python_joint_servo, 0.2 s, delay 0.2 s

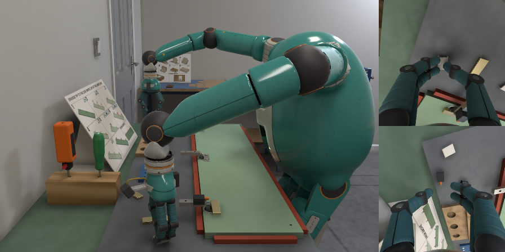R joints 100 63 -105 67 -68 71 29, 570 -361 115, -1 0 -100, -98 18 1, 34, tips 0 -26 145, 12 25 147, -12 25 147. L joints 75 83 -86 77 -78 66 -56, 469 508 42, -1 0 -100, 42 -91 -1, 5, tips 0 11 145, 12 -11 146, -12 -11 146. Torso joints 473. Base. Camera 421 1135 461, -2 -96 -27, -100 2 1
right.servo_j([1.753, 1.108, -1.827, 1.178, -1.179, 1.232, 0.510])
right.gripper.move(0.034)
right.move_thumb(0.000, -0.026, 0.145)
right.move_index(0.012, 0.025, 0.147)
right.move_middle(-0.012, 0.025, 0.147)
left.servo_j([1.310, 1.449, -1.508, 1.352, -1.365, 1.145, -0.985])
left.gripper.move(0.005)
left.move_thumb(0.000, 0.011, 0.145)
left.move_index(0.012, -0.011, 0.146)
left.move_middle(-0.012, -0.011, 0.146)
torso.move(0.473)
base.move(0.000, 0.000, 0.000)

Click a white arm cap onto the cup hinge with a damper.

right.servo_j([1.755, 1.109, -1.827, 1.179, -1.179, 1.233, 0.510])
right.move_index(0.012, 0.025, 0.146)
left.servo_j([1.429, 1.545, -1.521, 1.490, -1.359, 1.233, -0.976])
left.gripper.move(0.000)
left.move_thumb(0.000, 0.003, 0.141)
left.move_index(0.012, -0.005, 0.144)
left.move_middle(-0.012, -0.004, 0.144)
